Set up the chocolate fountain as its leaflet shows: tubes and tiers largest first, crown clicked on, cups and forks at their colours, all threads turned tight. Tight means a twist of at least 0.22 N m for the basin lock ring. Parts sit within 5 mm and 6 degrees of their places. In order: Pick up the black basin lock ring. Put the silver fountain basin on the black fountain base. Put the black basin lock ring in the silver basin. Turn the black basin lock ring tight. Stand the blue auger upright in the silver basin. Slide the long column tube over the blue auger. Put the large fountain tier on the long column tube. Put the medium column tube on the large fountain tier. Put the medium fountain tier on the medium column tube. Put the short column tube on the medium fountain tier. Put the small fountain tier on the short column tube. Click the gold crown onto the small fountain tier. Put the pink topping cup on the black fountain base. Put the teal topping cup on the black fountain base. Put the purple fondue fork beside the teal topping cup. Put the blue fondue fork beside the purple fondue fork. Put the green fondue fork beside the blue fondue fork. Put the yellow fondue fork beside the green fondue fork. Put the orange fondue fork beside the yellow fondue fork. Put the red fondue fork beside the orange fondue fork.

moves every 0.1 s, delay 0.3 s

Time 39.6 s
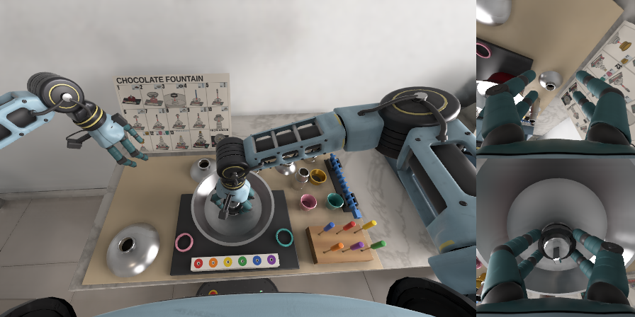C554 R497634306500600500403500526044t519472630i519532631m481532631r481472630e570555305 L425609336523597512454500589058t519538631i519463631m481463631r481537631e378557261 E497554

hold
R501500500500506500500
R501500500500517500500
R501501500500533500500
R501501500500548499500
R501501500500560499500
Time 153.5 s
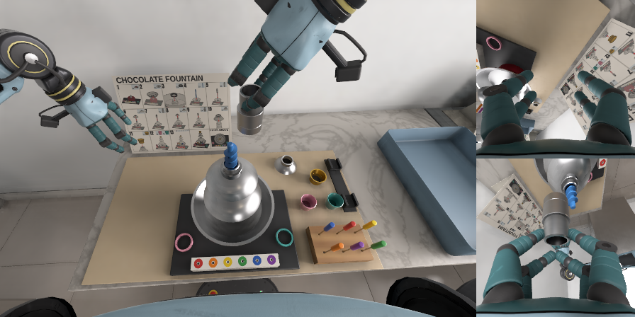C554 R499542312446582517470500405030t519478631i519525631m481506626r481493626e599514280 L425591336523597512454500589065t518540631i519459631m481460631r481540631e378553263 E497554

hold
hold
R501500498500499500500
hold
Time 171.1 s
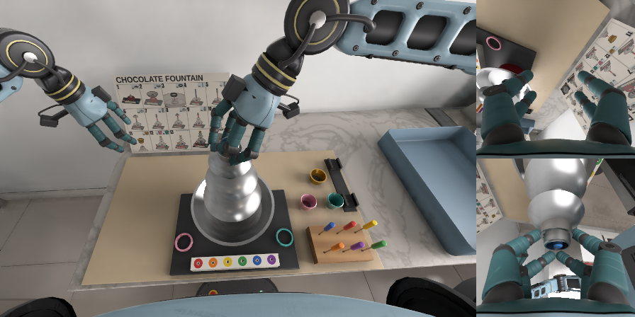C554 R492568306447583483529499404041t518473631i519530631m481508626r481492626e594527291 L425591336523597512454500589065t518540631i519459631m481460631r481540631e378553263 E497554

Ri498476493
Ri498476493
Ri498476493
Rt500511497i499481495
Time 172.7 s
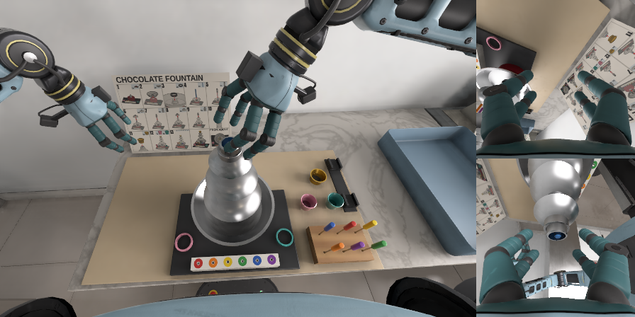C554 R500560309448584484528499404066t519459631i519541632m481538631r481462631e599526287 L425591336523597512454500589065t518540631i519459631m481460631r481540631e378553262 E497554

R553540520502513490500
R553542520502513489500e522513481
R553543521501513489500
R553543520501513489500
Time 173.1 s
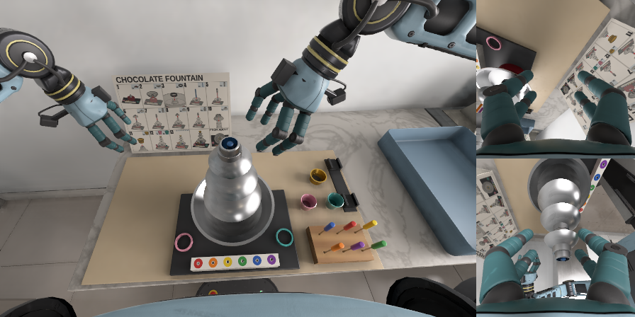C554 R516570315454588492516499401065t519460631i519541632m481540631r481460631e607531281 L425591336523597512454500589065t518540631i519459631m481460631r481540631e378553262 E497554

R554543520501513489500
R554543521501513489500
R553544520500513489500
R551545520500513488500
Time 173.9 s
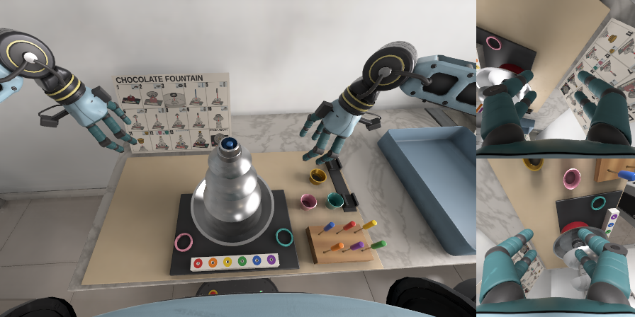C554 R551599330475597502486498401065t519460631i519541632m481540631r481460631e617541272 L425591336523597512454500589065t518540631i519459631m481460631r481540631e378553263 E497554

R535560514498514489500
R530563512498514489500
R525561509498513490500
R520557507498511491500
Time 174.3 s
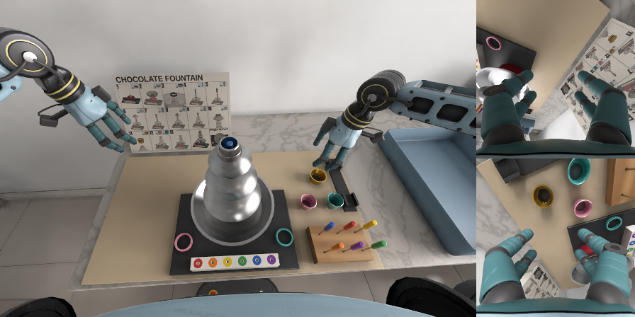C554 R565617335486599503470498405065t519460631i519541632m481540631r481460631e616544274 L425591336523597512454500589065t518540631i519459631m481460631r481540631e378553263 E497554

R514548504498509492500e485510520
R510538502499507494500
R506524501500505496500
R503512500
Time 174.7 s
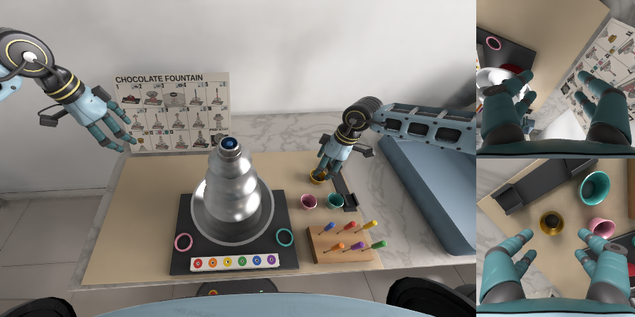C554 R572636338497600500457498410065t519460631i519541632m481540631r481460631e612549280 L425591336523597512454500589065t518540631i519459631m481460631r481540631e378553262 E497554

hold
hold
hold
hold
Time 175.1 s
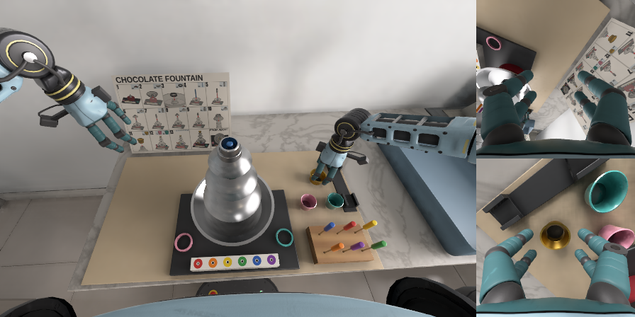C554 R574642339500600499453500412065t519460631i519541632m481540631r481460631e610550282 L425591336523597512454500589065t518540631i519459631m481460631r481540631e378553262 E497554

hold
hold
R499499499
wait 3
R500507499
R500514500t500504500i500495500m500494500r500506500
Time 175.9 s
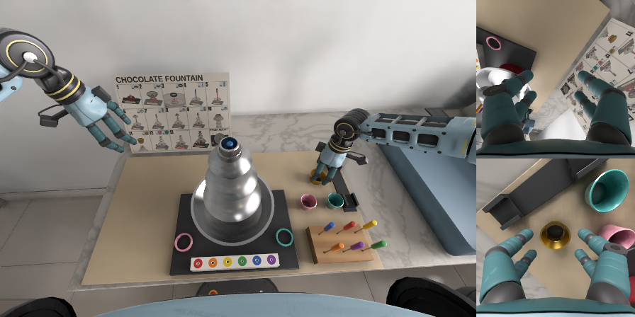C554 R573642339500600500453500412065t519460631i519541632m481540631r481460631e610550282 L425591336523597512454500589065t518540631i519459631m481460631r481540631e378553262 E497554

R500520500t500501500i500500499m500499500r500501500
R499522500t500504500i500495500m500494500r500506500
R499522499t500499500i500501500m500502500r500498500
R500520499
R500514499
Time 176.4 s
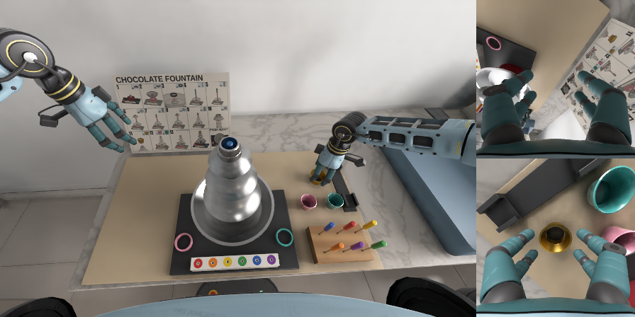C554 R573647339500600499453500412061t519462631i519539631m481537631r481463631e608553284 L425591336523597512454500589065t518540631i519459631m481460631r481540631e378553262 E497554

R500507499
hold
hold
hold
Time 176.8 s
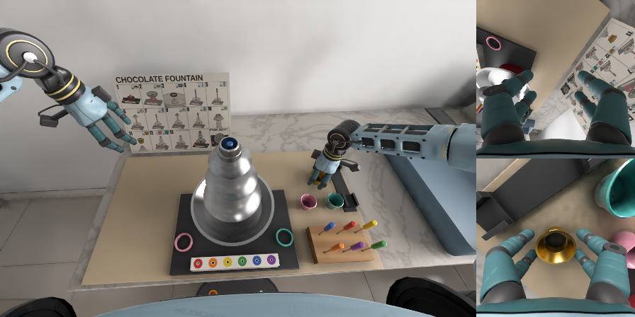C554 R573653339500600499453500411061t519461631i519539631m481539631r481462631e607555286 L425591336523597512454500589065t518540631i519459631m481460631r481540631e378553262 E497554

Rt500506500i500494500m500494500r500506500
Rt500512500i500488500m500488500r500512500
Rt500512500m500488500r500512500
Rt500512500i500488500m500488500r500512500
Rt500503499i500495499m500495499r500505499
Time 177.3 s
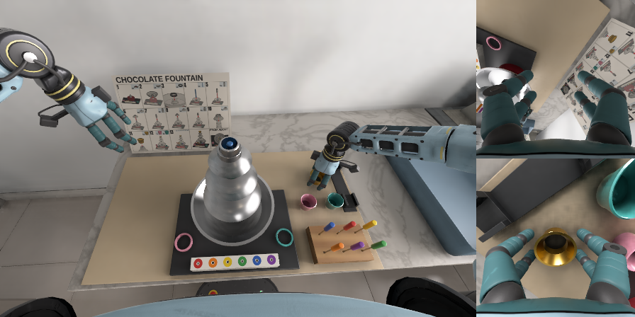C554 R573654339500600500453500412056t519464631i519537632m481537631r481464631e607555286 L425591336523597512454500589065t518540631i519459631m481460631r481540631e378553262 E497554

Rt500509498i500485496m500486496r500514496
Rt500515495i500477492m500478492r500522492
Rt500514496i500481494m500481494r500519494
R500498499i500482494m500482494r500518494
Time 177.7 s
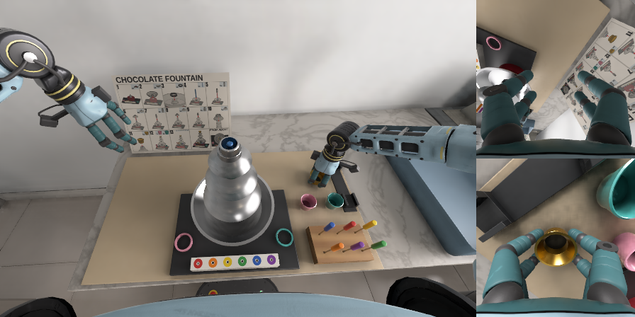C554 R573654339500600500453500412034t519475631i519525631m481525631r481475631e607555286 L425591336523597512454500589065t518540631i519459631m481460631r481540631e378553262 E497554

R500490499i500482494m500482494r500518494
R499481499i500481493m500481493
R496473497500499500500t499512496i500480493m500480493r500519493
R492468496500498500500t499513496r500520493
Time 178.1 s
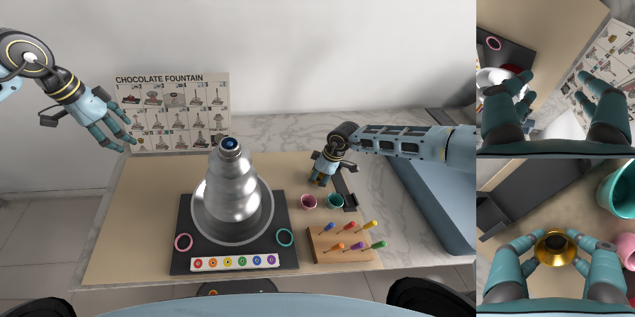C554 R573653339500600500453500412028t519478630i519522630m481522630r481478630e607555285 L425591336523597512454500589065t518540631i519459631m481460631r481540631e378553262 E497554

R484463492500495500500t499514495i500477491m500477491r500523491
R476457489500493500500t499516495i500475490m500475490r500525490
R469451486500491500500e501480498
R465446484500490500500e498477500
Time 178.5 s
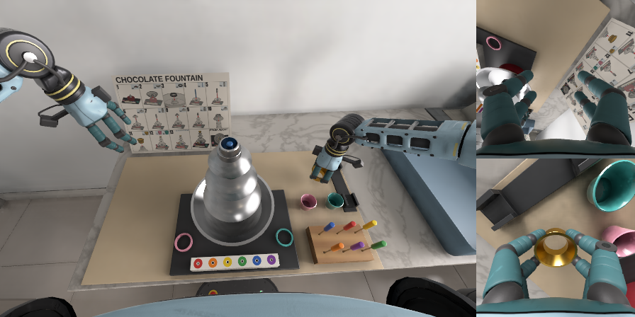C554 R571643338500600500455500411027t519478630i519522630m481522630r481479630e609551283 L425591336523597512454500589065t518540631i519459631m481460631r481540631e378553262 E497554

R462443482499489500500
R461443481499489500500
R461442482499489500500
R461442482499489500500
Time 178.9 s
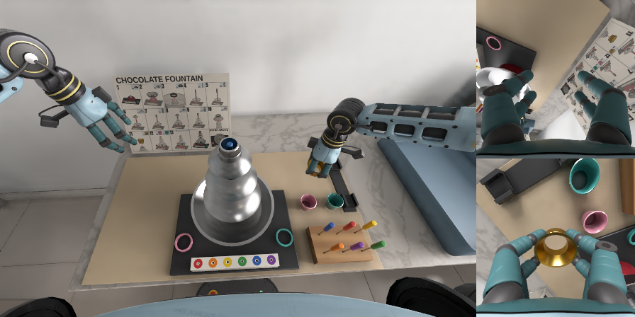C554 R560627334500600501465501406027t519479630i519522630m481522630r481479630e610544282 L425591336523597512454500589065t518540631i519459631m481460631r481540631e378553262 E497554

R461442482499489500500
R461442481499489500500
R461442482499489500500e481473509
R461442482499489500500e478471509
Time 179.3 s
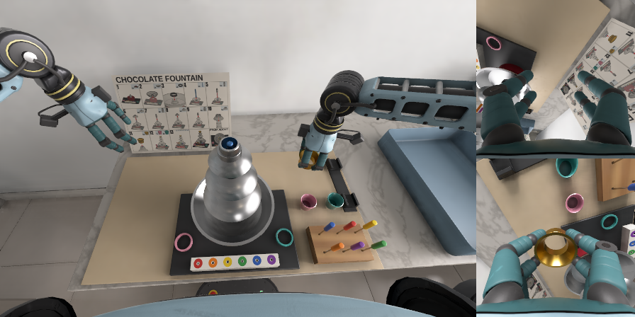C554 R547607328500600501477501403027t519479630i519522630m481522630r481479630e608537283 L425591336523597512454500589065t518540631i519459631m481460631r481540631e378553262 E497554

R461441482499489500500
R461441481499489500500
R461441481499489500500
R460442481499489501500
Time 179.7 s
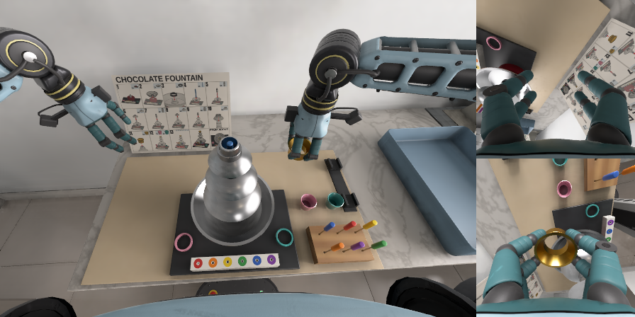C554 R534588323501600501489501401027t519479630i519522630m481522630r481479630e601528286 L425591336523597512454500589065t518540631i519459631m481460631r481540631e378553262 E497554

R460442481499489501500
R459444481500489501500
R456447479500488500500
R453455478500486500500e457475504
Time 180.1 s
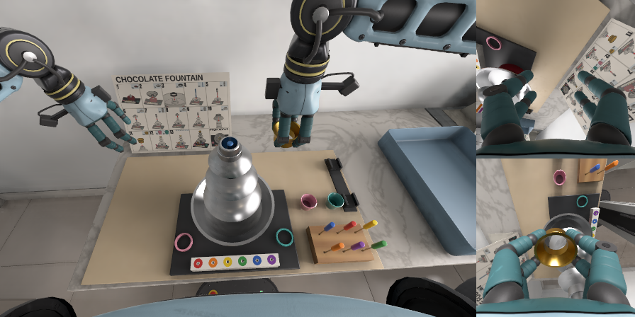C554 R521569317501600500501500400027t519479630i519522630m481522630r481479630e592519288 L425591336523597512454500589065t518540631i519459631m481460631r481540631e378553263 E497554

R452474477499485501500e457482505
R454493478499485501500
R464511482499487501500
R475518488500490501500
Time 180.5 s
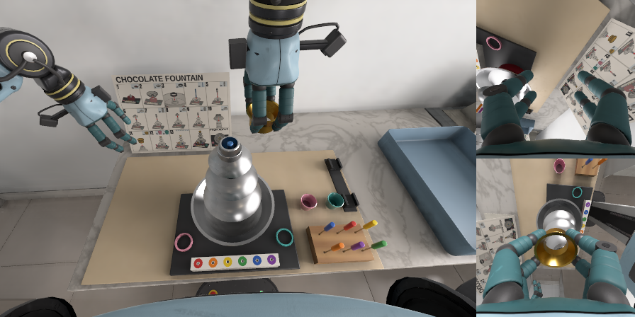C554 R506554311501600500516500401027t519479630i519522630m481522630r481479630e579511290 L425591336523597512454500589065t518540631i519459631m481460631r481540631e378553263 E497554

R488516493500494501500
R495509496500497501500
hold
hold
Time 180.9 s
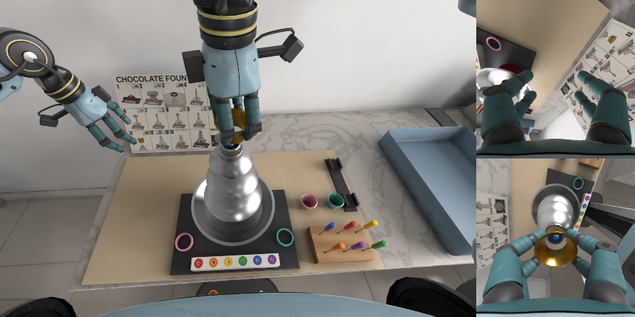C554 R496558306501600500529500404027t519479630i519522630m481522630r481479630e571511292 L425591336523597512454500589065t518540631i519459631m481460631r481540631e379553263 E497554

hold
hold
R502501500
R502503500
R503505500
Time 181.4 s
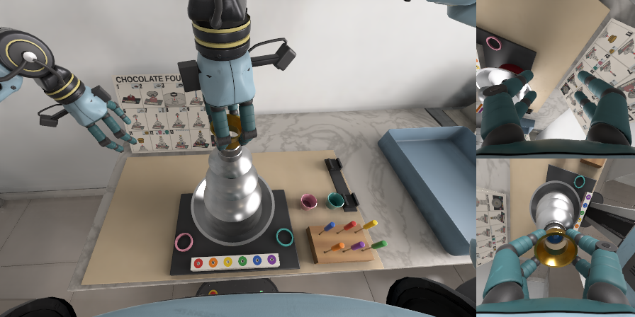C554 R496559306501600500530500404027t519479630i519522630m481522630r481479630e571511293 L425591336523597512454500589065t518540631i519459631m481460631r481540631e378553263 E497554

R502506500500500499500
R502507500
R501507499
R501507499
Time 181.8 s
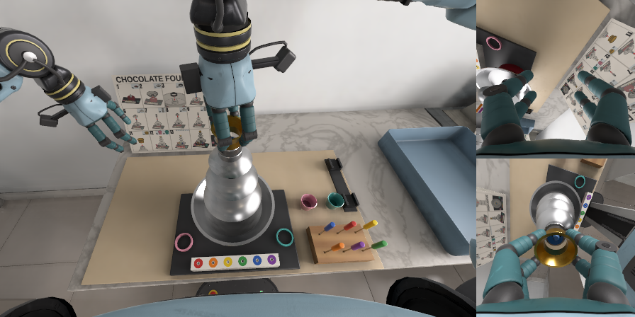C554 R496560306501600500529500404027t519479630i519522630m481522630r481479630e571512293 L425591336523597512454500589065t518540631i519459631m481460631r481540631e378553263 E497554

R501507499
R502507499
R502507499
R502507499
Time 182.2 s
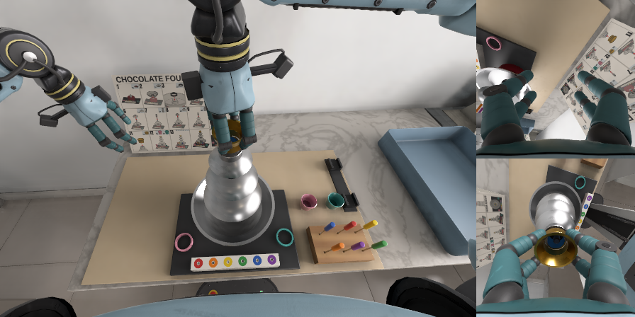C554 R496563306501600500530499404027t519479630i519522630m481522630r481479630e571512293 L425591336523597512454500589065t518540631i519459631m481460631r481540631e378553262 E497554

R501507499
R501507499
R501508499
R501509499
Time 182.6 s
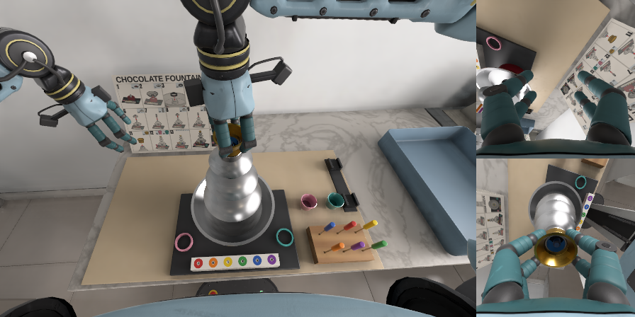C554 R496565307501600500529499404027t519479630i519522630m481522630r481479630e571513294 L425591336523597512454500589065t518540631i519459631m481460631r481540631e378553263 E497554

R501500500500500500500
R501499499
hold
hold
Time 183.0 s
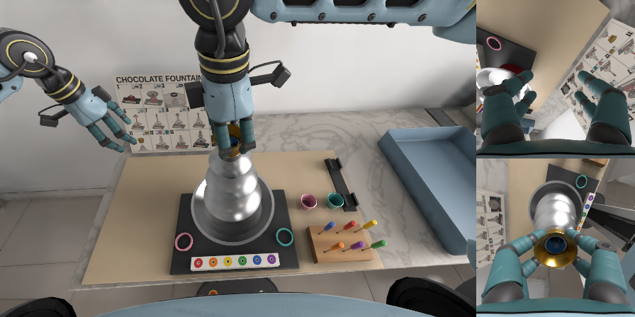C554 R496566307501600500529500404027t519479630i519522630m481522630r481479630e571514295 L425591336523597512454500589065t518540631i519459631m481460631r481540631e378553263 E497554

hold
hold
hold
Rt500511497i500482494m500482494r500518494
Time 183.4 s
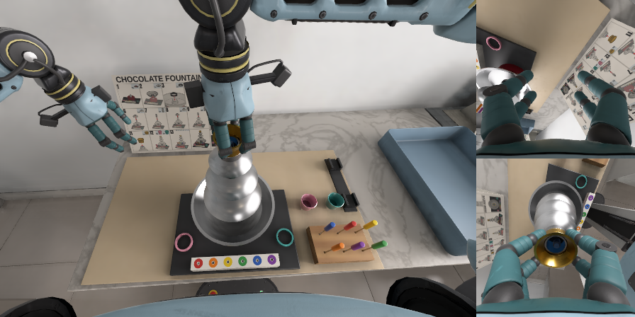C554 R496565306501600500529500404027t519479630i519522630m481522630r481479630e571513294 L425591336523597512454500589065t518540631i519459631m481460631r481540631e378553263 E497554

R501499499t500503499i500495499m500495499r500505499
Rt500499500i500501500m500501500r500499500
R502497499t500497500i500503500m500503500r500497500
R502489499t500495500i500505500m500505500r500495500
R502479499500499500500t499483500i500516500m500516500r500484500
R503467500500494500500t499482500i500517500m500518500r500482500
R505461502500486500500t499484501i500516500m500517500r500482500
R510467507500474500500t500496500i500505500m500506500r500494500
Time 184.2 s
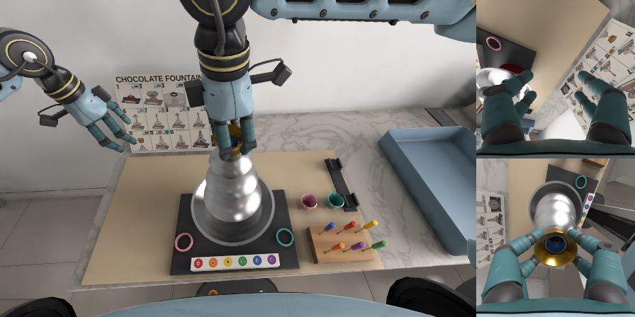C554 R496564306501600500529500404037t519474630i519527630m481527630r481474630e571513293 L425591336523597512454500589065t518540631i519459631m481460631r481540631e378553262 E497554

R517479514500463500500t500502501i500499501m500499501r500501501
R528500524500458500500t500504500i500497500
R536517532500457500500m500497500
R541531536500456500500m500498500
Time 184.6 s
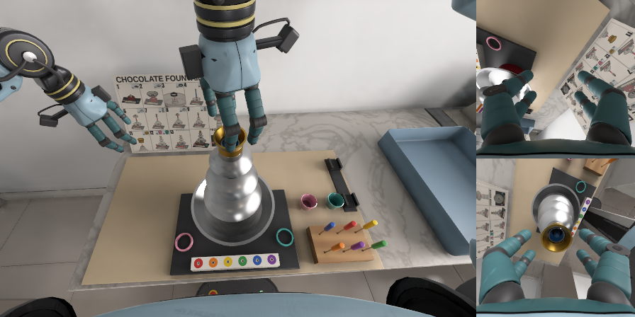C554 R498553308501600500547500412069t518457631i519542631m481543630r481457631e572512293 L425591336523597512454500589065t518540631i519459631m481460631r481540631e378553263 E497554

R542537537501455500500i500499500e532531505
R542540536501454500500e530530503
R542540536501453500500
R541542536501452500500
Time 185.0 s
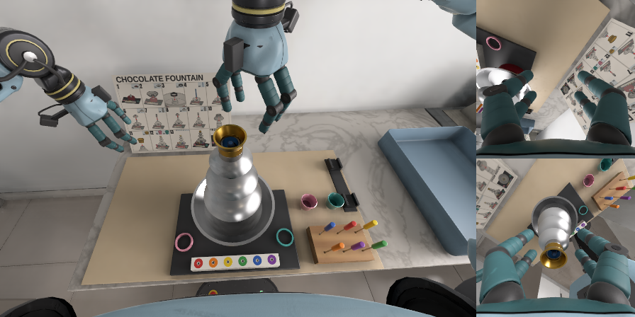C554 R509558319500600500584499445063t518461631i519540631m481540631r481461631e581521295 L425591336523597512454500589065t518540631i519459631m481460631r481540631e378553262 E497554

R540544535501452500500
R538547533501452500500
R536550531501451499500
R533553528501451499500
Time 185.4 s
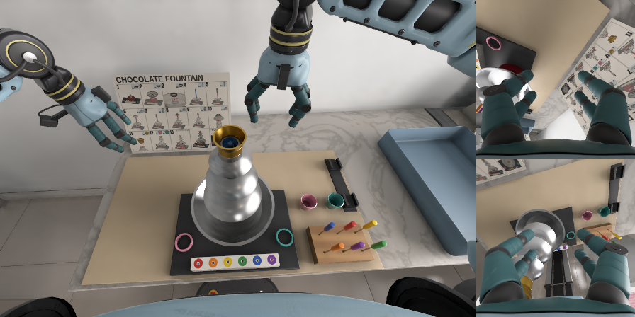C554 R522572331500600500600500496062t518461631i519539631m481539631r481461631e590532296 L425591336523597512454500589065t518540631i519459631m481460631r481540631e378553262 E497554

R530557526501450499500
R526559523501450500500
R523560520501451500500e504522500
R519558516501455500500e503522500
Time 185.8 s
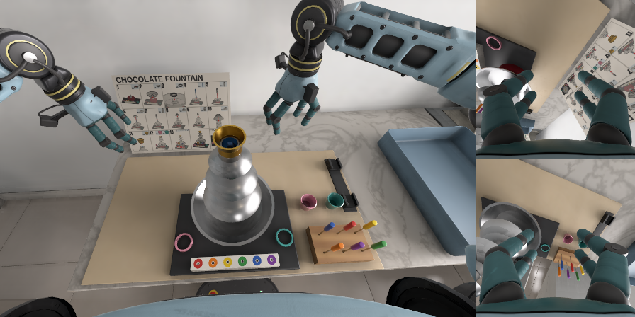C554 R534588341500600500587500550062t518461631i519539631m481539631r481461631e595541295 L425591336523597512454500589065t518540631i519459631m481460631r481540631e378553262 E497554

R515552512501461500500e500520500
R510544508501468500500e499517501
R507535505501475500500
R504521503501484500500
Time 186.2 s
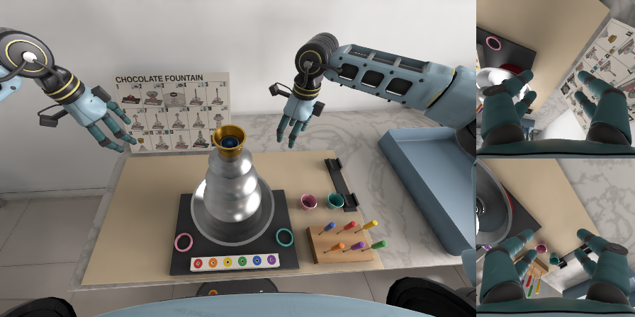C554 R541608348500600500548500588062t518461631i519539631m481539631r481461631e596549295 L425591336523597512454500589065t518540631i519459631m481460631r481540631e378553262 E497554

hold
R501503499
hold
hold
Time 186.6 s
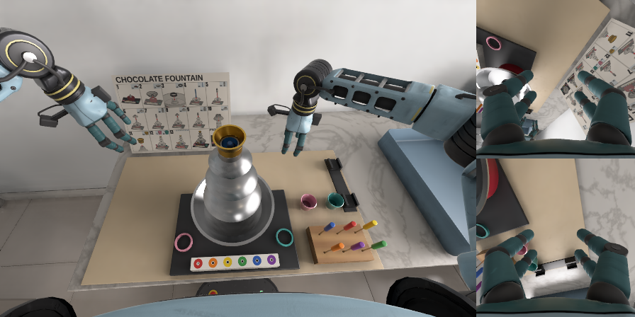C554 R543618350500600500523500597062t518461631i519539631m481539631r481461631e595552295 L425591336523597512454500589065t518540631i519459631m481460631r481540631e378553262 E497554

hold
B497502495
B489508482
B479517464
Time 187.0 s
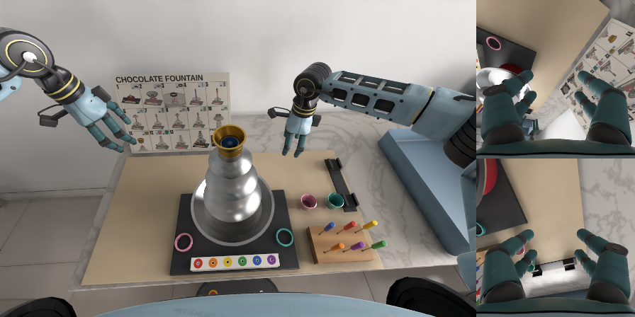C554 R543619350500600500521500598062t518461631i519539631m481539631r481461631e596552295 L425591336523597512454500589065t518540631i519459631m481460631r481540631e378553262 E497554

B470524449
R498497495 B466528441
B466528442
B470524449
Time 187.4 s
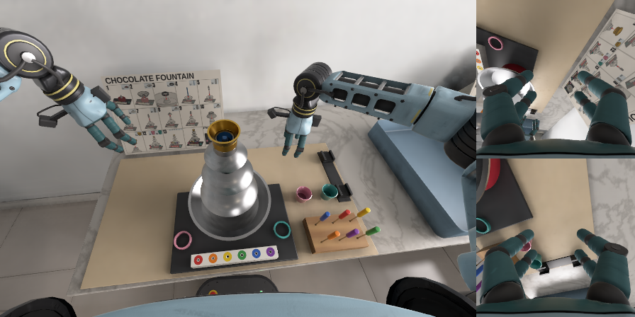C554 R543619349500600500521500598062t518461631i519539631m481539631r481461631e595552293 L425591335523597512454500589065t518540631i519459631m481460631r481540631e377553260 E497554

B479517463
B490508482
hold
hold
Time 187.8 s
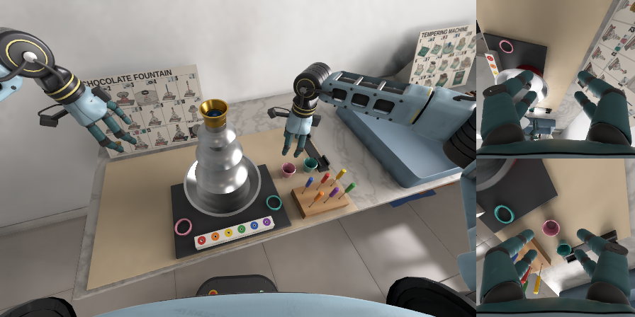C554 R543618351501600501522499598062t518461631i519539631m481539631r481461631e596553297 L425591337523597512454500589065t518540631i519459631m481460631r481540631e379553264 E497554

hold
hold
hold
hold
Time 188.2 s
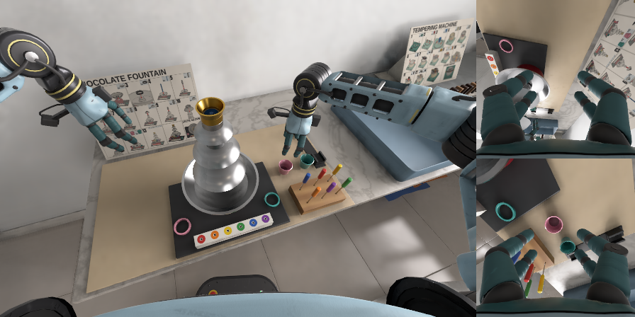C554 R543619350500600500522500598062t518461631i519539631m481539631r481461631e595552294 L425591336523597511454500589065t518540631i519459631m481460631r481540631e378553262 E497554

hold
hold
hold
hold
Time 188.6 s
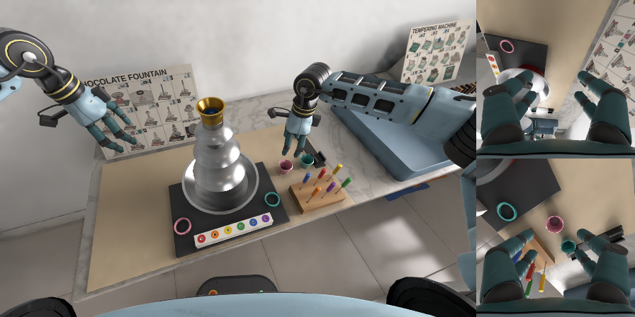C554 R543619350500600500522499598062t518461631i519539631m481539631r481461631e596552295 L425591336523597512454500589065t518540631i519459631m481460631r481540631e378553263 E497554

hold
hold
R501511498t500503500i500497500m500497500r500503499
R502523498t500505500i500492500m500492500r500507499
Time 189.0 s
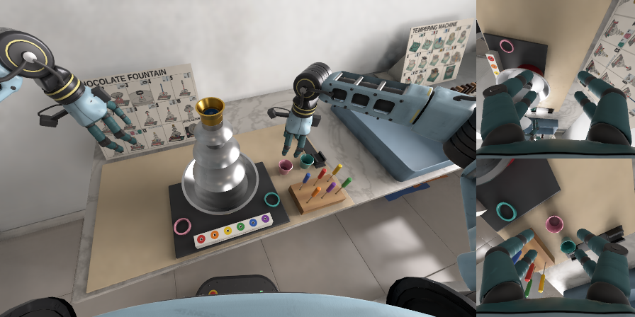C554 R543619350500600500522499598062t518461631i519539631m481539631r481461631e596552295 L425591336523597512454500589065t518540631i519459631m481460631r481540631e378553262 E497554

R503536497500501500500t500503500i500497500m500497500r500503500
R503543496t500508500i500489499m500489499r500511499
R503542496t500499500i500502500m500501500r500499500
R503536496500501501500t500498500
